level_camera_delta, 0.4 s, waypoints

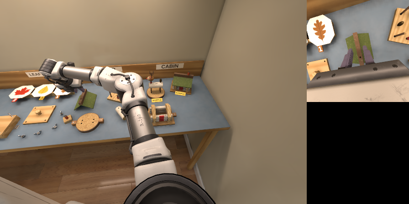R -426 493 558, -4 90 44, 100 0 10, 30. Base. Camera 601, 0 73 69, 100 0 0

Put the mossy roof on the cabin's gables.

R499550502500499500500
